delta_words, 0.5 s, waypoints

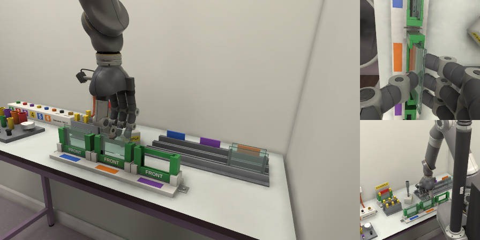R -165 210 546, 3 99 10, 36 -10 93, 1, tips 0 -14 176, 30 11 178, 0 11 178, -30 10 178. Camera 328, 2 30 95, 100 -7 0

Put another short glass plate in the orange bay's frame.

R down 21 away 2 tipaway 0 open 17t500491500i500508500m500508500r500509500
